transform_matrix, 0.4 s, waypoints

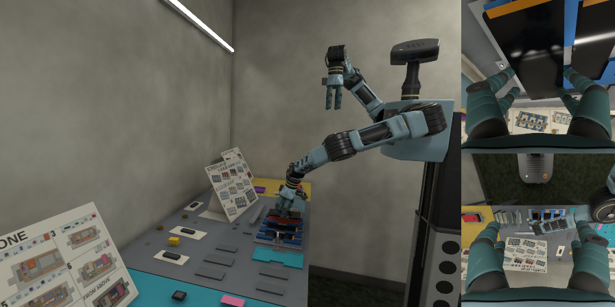R 347 28 573, 0 0 -100, 0 100 0, 112, tips 19 -66 131, 19 66 131, -19 66 131, -19 -66 131. L 542 11 63, 27 -8 -96, 23 97 -1, 71, tips 18 45 131, 19 -42 131, -19 -39 131, -19 40 131. Base. Camera 430 1224 521, 30 -94 -15, -95 -31 2
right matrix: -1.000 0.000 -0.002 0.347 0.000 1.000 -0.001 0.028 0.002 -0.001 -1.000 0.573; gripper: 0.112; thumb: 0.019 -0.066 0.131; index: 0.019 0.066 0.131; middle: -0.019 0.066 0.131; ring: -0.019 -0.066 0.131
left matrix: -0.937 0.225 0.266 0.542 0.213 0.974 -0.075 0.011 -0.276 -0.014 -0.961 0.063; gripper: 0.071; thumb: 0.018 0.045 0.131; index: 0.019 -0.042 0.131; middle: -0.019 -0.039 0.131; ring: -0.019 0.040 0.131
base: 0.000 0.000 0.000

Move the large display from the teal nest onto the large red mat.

right matrix: -1.000 -0.001 -0.001 0.347 -0.001 1.000 -0.001 0.028 0.001 -0.001 -1.000 0.573
left matrix: -0.935 0.227 0.272 0.543 0.213 0.974 -0.079 0.010 -0.283 -0.016 -0.959 0.043; gripper: 0.057; thumb: 0.018 0.043 0.131; index: 0.019 -0.037 0.131; middle: -0.019 -0.038 0.131
